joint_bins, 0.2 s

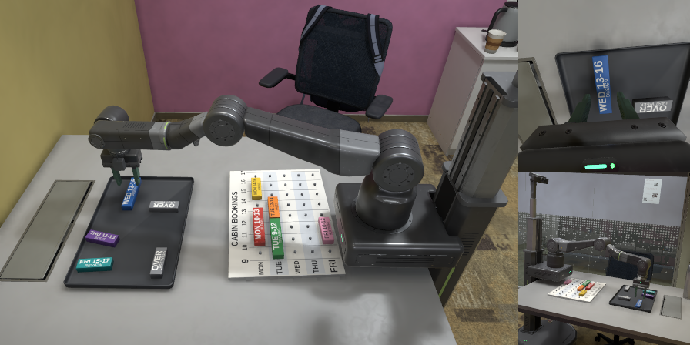R joints 9 87 8 0 85 81, 823 -183 72, -1 0 -100, -100 -1 1, 48. Torso joints 483. Base. Camera 400 793 932, 0 -77 -64, -100 -1 1

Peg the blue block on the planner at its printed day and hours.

128 129 127 128 128 128 112 128 128 128 128
